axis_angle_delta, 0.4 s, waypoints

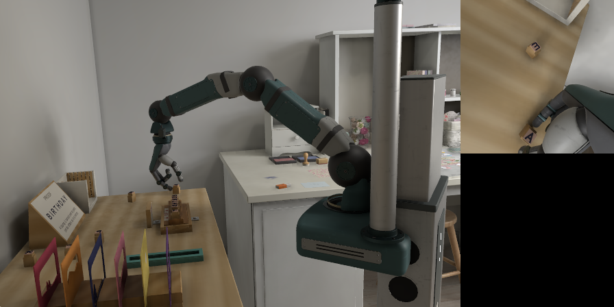R 628 44 857, -56 -22 -80, 74 29 -60, 19, tips 15 23 124, 15 71 125, 6 43 74. Base. Camera -243 1054 1204, 53 -83 -19, -85 -53 -4

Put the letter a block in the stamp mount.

position: 0.0 0.0 -1.5; rotation: -0.06 -1.00 0.02 0.1; thumb: 0.0 0.0 0.0; index: 0.0 0.0 0.0; middle: 0.0 0.0 0.0
base: 0.0 0.0 0.0
